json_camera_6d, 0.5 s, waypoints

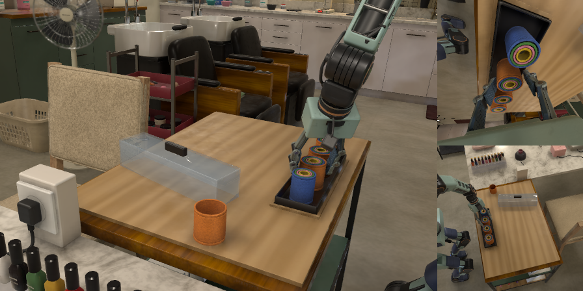R 211 44 930, -6 65 76, -100 -2 -6, 69. Base. Camera 443, 4 -93 -37
{"arm": {"position": [0.211, 0.044, 0.930], "rotation": [0.030, 0.760, -0.650, -0.998, -0.015, -0.065], "gripper": 0.069}, "base": [0.000, 0.000, 0.000]}

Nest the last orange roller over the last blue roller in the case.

{"arm": {"position": [0.212, 0.022, 0.921], "rotation": [0.030, 0.760, -0.650, -0.998, -0.016, -0.064], "gripper": 0.069}, "base": [0.000, 0.000, 0.000]}
